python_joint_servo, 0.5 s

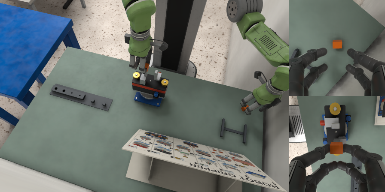R joints -20 -1 49 70 109 161 130, 493 -41 999, 2 2 -100, 100 -2 2, 17, tips 19 -17 146, 18 17 146, -18 6 143, -18 -5 142. L joints 31 4 32 63 137 123 49, 465 425 864, 0 0 -100, -53 85 0, 38, tips 18 27 146, 18 -27 146, -18 -27 147, -18 27 147. Torso joints 800. Base. Camera 933 111 1603, -46 -15 -88, -30 95 -1
right.servo_j([-0.357, -0.010, 0.862, 1.224, 1.907, 2.804, 2.275])
right.gripper.move(0.017)
right.move_thumb(0.019, -0.017, 0.146)
right.move_index(0.018, 0.017, 0.146)
right.move_middle(-0.018, 0.006, 0.143)
right.move_ring(-0.018, -0.005, 0.142)
left.servo_j([0.534, 0.063, 0.562, 1.108, 2.399, 2.148, 0.856])
left.gripper.move(0.038)
left.move_thumb(0.018, 0.027, 0.146)
left.move_index(0.018, -0.027, 0.146)
left.move_middle(-0.018, -0.027, 0.147)
left.move_ring(-0.018, 0.027, 0.147)
torso.move(0.800)
base.move(0.000, 0.000, 0.000)

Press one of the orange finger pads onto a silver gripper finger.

right.servo_j([-0.355, -0.023, 0.878, 1.220, 1.897, 2.812, 2.266])
right.gripper.move(0.002)
right.move_thumb(0.019, -0.002, 0.140)
right.move_index(0.017, -0.002, 0.139)
right.move_middle(-0.018, -0.003, 0.139)
right.move_ring(-0.018, 0.004, 0.138)
left.servo_j([0.533, 0.063, 0.562, 1.108, 2.398, 2.149, 0.856])
left.move_thumb(0.018, 0.026, 0.146)
